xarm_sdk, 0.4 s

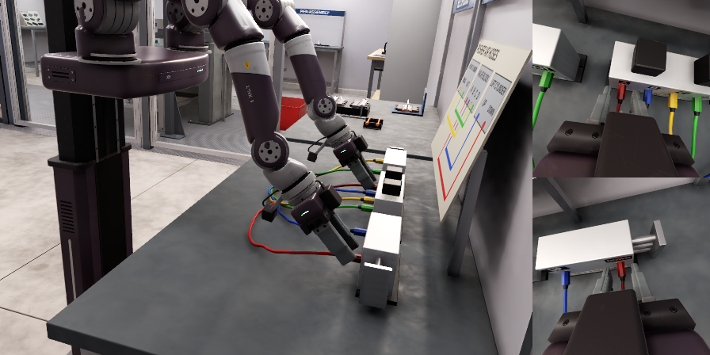R 623 -319 67, 68 1 -73, 1 -100 0, 36. L 627 72 67, 63 0 -77, 0 -100 0, 36. Base. Camera 674 -1047 449, -26 91 -34, 95 30 6
right.set_servo_cartesian([623.4, -319.1, 67.4, -179.9, -43.2, 0.3])
right.set_gripper_position(323)
left.set_servo_cartesian([626.6, 71.5, 67.4, -179.8, -39.3, -0.4])
left.set_gripper_position(323)
base.move(0.0, 0.0, 0.0)

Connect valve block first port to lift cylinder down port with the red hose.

right.set_servo_cartesian([619.6, -319.2, 76.9, -179.9, -43.2, 0.3])
left.set_servo_cartesian([622.5, 70.8, 76.9, -179.7, -39.2, -0.4])
base.move(0.1, 0.0, 0.0)
